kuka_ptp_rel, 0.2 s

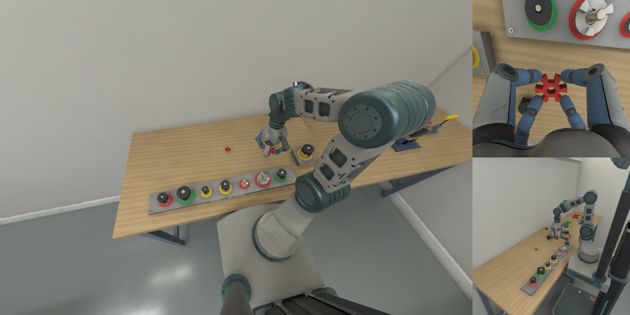R joints 61 -71 -3 130 1 52 -41, 413 -99 94, 1 -1 -100, 63 77 0, 49, tips 0 -34 157, 34 0 157, 0 34 157, -34 0 157. Torso joints 576. Base. Head -12 56. Camera 9 148 685, 54 -12 -83, -21 -98 0

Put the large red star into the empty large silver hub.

PTP_REL {A1 -1.01, A2 -7.24, A3 -9.13, A4 8.98, A5 0.10, A6 0.28, A7 11.27}
GRIP(34.4)
